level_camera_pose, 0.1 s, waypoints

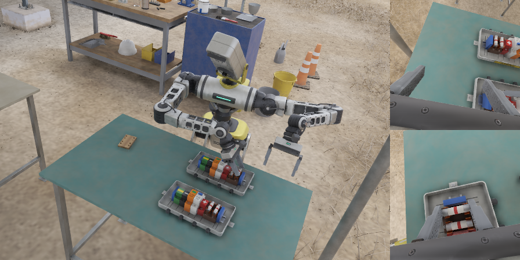R 324 991 1127, 51 82 -26, -45 0 -89, 50. L 460 881 1032, -29 77 -57, -89 0 45, 110. Base. Camera 1067, 7 58 81, 99 -12 0
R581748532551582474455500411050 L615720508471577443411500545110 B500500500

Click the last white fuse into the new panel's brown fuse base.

R581749532551582474454501411040
